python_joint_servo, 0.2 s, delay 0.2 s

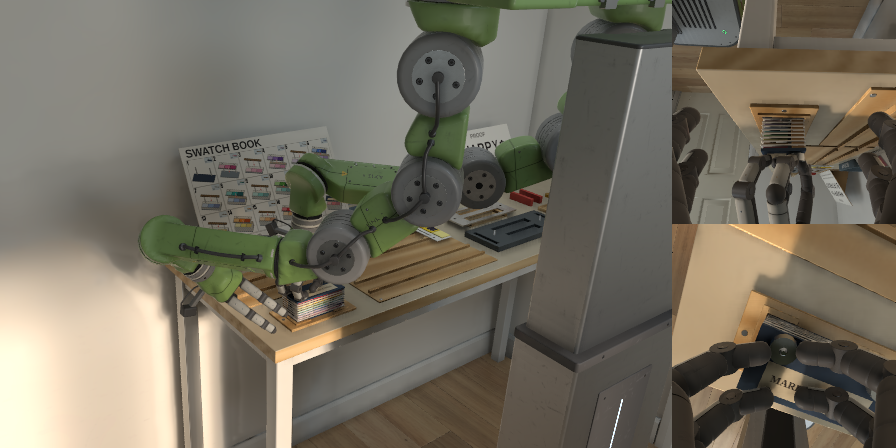R joints -51 15 38 40 144 109 -101, 414 205 49, 5 3 -100, 45 -89 0, 16, tips 19 -16 131, 18 16 131, -18 15 130, -18 -16 130. L joints 42 1 34 56 144 163 -104, 409 311 60, 2 -71 -70, 100 3 0, 126, tips 18 72 147, 18 -72 147, -18 -71 147, -18 71 147. Torso joints 773. Base. Camera -591 863 711, 74 -55 -39, -58 -82 4
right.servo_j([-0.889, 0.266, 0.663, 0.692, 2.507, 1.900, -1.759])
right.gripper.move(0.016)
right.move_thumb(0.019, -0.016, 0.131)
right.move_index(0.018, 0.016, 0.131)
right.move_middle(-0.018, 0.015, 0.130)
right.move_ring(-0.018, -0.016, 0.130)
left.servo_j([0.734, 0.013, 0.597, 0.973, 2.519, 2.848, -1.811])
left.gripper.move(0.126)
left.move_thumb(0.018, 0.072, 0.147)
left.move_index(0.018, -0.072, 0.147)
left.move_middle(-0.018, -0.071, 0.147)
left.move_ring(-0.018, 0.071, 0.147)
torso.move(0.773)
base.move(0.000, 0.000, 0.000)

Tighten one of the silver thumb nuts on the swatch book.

right.servo_j([-0.888, 0.266, 0.659, 0.692, 2.508, 1.895, -1.757])
right.gripper.move(0.019)
right.move_thumb(0.019, -0.018, 0.131)
right.move_index(0.018, 0.017, 0.131)
right.move_middle(-0.018, 0.009, 0.130)
right.move_ring(-0.018, -0.009, 0.130)
left.servo_j([0.734, 0.014, 0.597, 0.972, 2.519, 2.848, -1.811])
